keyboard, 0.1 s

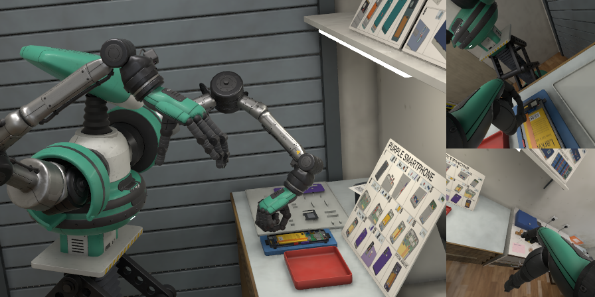R -88 349 1200, 0 100 0, 97 0 -25, 96, tips 15 -12 123, 21 106 124, 4 106 125, -13 107 122, -28 104 102. L 66 756 1803, -6 100 -1, 99 6 12, 0, tips 17 -40 107, 19 -50 108, 7 -45 65, -10 -42 58, -22 -41 52. Base. Camera 1650, -2 27 96, 100 9 0

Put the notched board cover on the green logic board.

-
